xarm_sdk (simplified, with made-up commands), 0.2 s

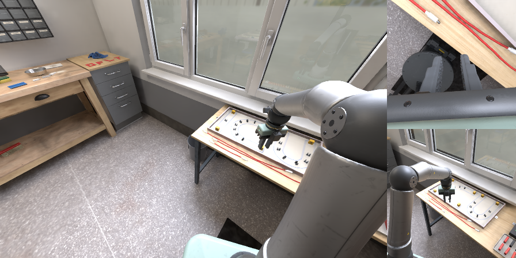R 509 -53 162, -1 -1 -100, 34 -94 1, 24. Base. Camera 14 170 658, 72 17 -67, 23 -97 0
arm.set_servo_cartesian([508.5, -52.7, 162.2, 179.4, 0.7, 20.1])
arm.set_gripper_position(189)
base.move(0.0, 0.0, 0.0)

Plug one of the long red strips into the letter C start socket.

arm.set_servo_cartesian([539.9, -4.0, 146.2, 179.4, 0.7, 27.6])
